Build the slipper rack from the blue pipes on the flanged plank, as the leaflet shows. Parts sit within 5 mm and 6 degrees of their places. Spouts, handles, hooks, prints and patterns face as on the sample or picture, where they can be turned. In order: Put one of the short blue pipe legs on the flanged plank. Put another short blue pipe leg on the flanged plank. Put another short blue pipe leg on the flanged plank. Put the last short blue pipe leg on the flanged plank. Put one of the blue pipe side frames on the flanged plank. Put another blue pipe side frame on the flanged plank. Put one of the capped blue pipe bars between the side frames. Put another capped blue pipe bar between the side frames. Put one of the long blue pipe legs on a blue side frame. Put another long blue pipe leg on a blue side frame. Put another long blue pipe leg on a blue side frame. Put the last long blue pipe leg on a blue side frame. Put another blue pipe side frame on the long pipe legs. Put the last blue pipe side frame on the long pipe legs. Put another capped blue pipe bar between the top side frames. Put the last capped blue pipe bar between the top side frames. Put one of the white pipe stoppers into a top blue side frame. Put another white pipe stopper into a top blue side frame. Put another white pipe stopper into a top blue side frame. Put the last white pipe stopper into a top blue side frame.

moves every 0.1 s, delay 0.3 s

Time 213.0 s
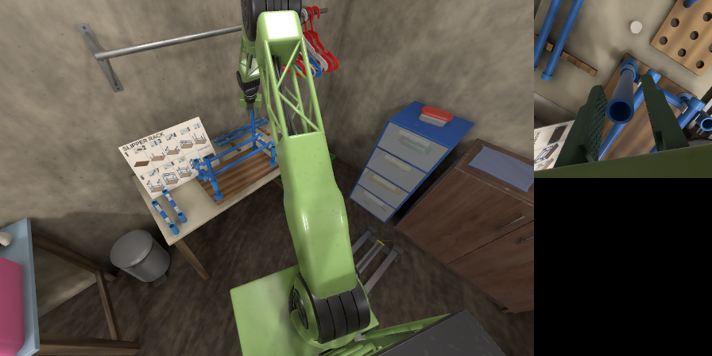C549 R485664503502596526600500492039e507529401

R501493500
R501483500500501500500
R501472500500502500500
R503466502501502500500
R507466505501503500500
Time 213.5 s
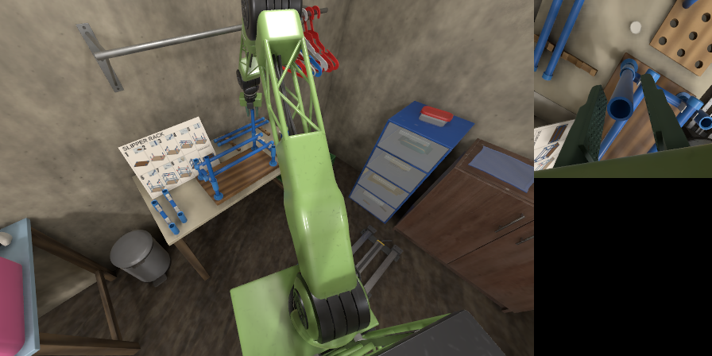C549 R486662503502596526600500492039e508528401

R513477509501504500500
R518492512502505499500
R524507516503506499500
R529519520503507500500
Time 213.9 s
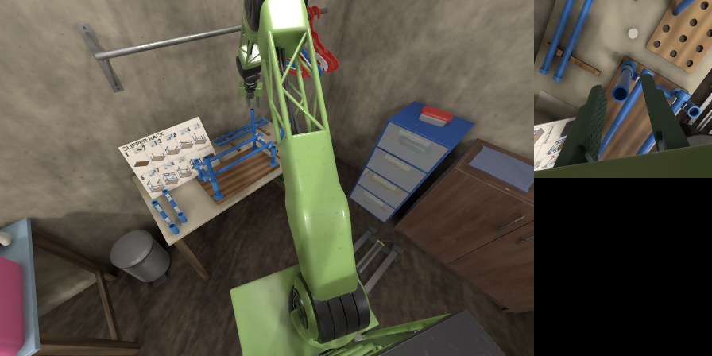C549 R488649504503596527599500488039e510522396

R533527522503508500500
R535530522504509499500
R535529522505510498500
R537529521505511498500
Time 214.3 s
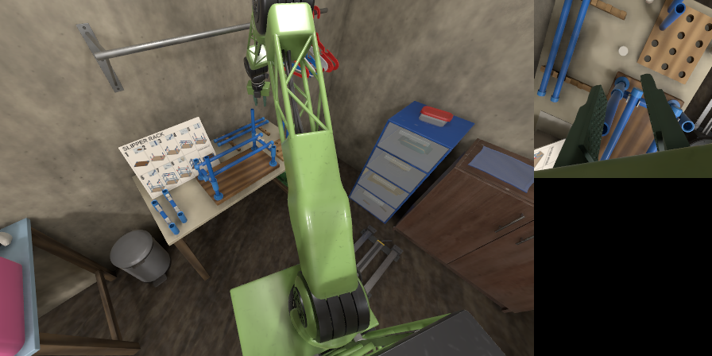C549 R499653512507595530598500478039e514525399

R538529521505512498500
R539529519506513498500
R537526516505513497500
R533523514505512497500
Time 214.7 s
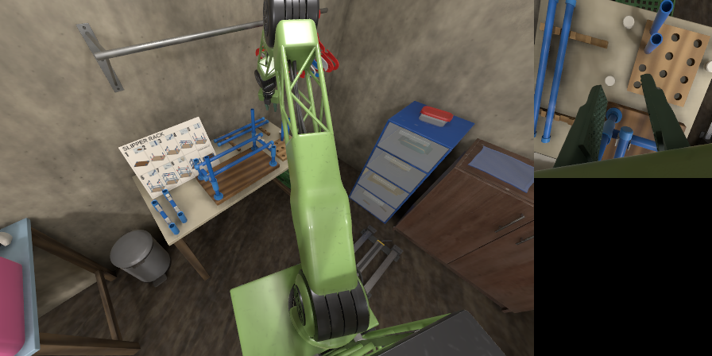C549 R514666521514593535593500463039e520534409

R525519510504509498500
R516514506503506499500
R507508503501504499500
hold
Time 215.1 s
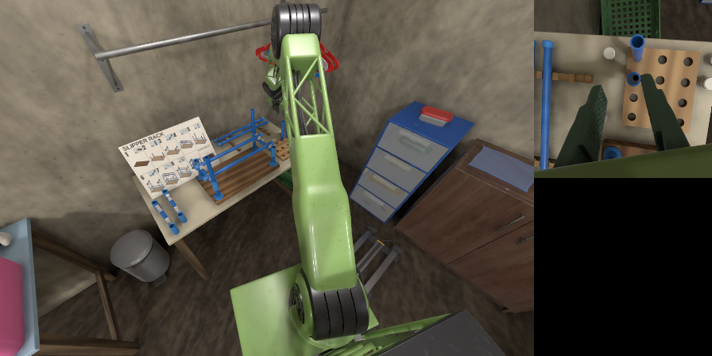C549 R530677528524589538585500447039e525544416

R500500500
hold
hold
R500505500
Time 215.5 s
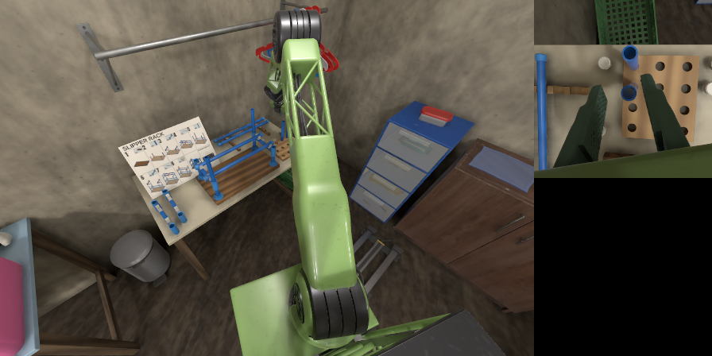C549 R533680529526589538582500443039e526548419

R500511500501499500500
R500522500
R500529499
R500533500500500499500
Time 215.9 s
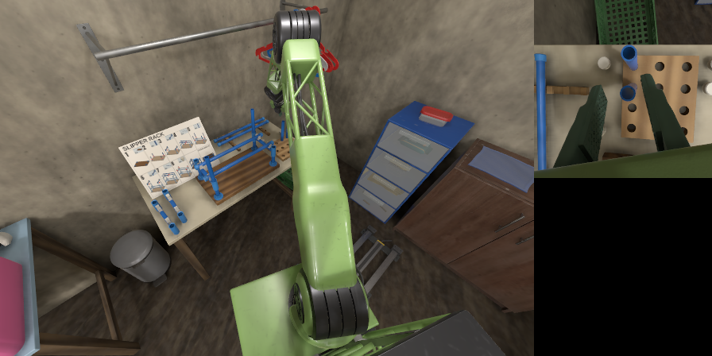C549 R533681529526589538582500443039e526548419

R500531500
R500523500
R500515500
R500506500
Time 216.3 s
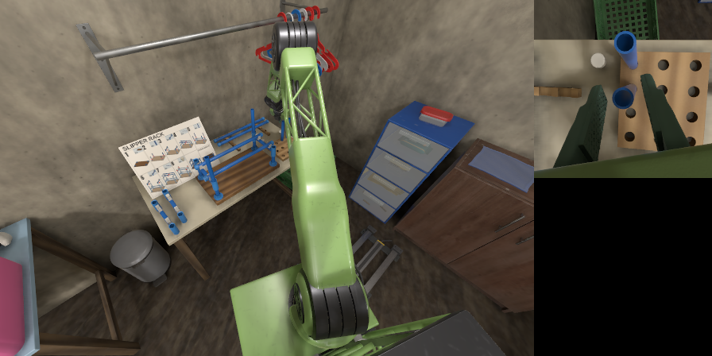C549 R533694529527588539583500444039e525554423

R500502500
hold
R500500500500500500462
hold
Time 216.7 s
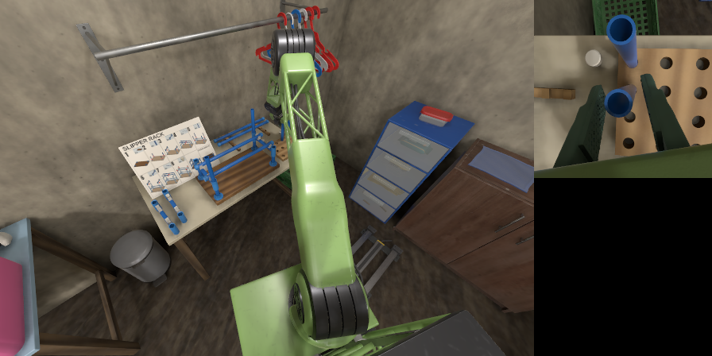C549 R533699529527588539583500444039e525559426

R500501500
R500501500
hold
hold
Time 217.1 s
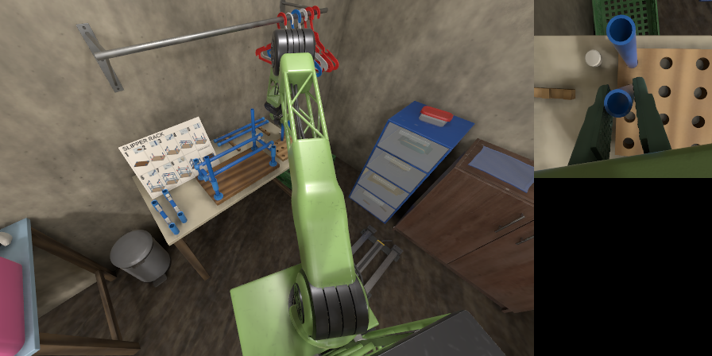C549 R533699529527588539583500444019e525559426

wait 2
R500500500
hold
R500499500
R500494500
R500488500
R500481500
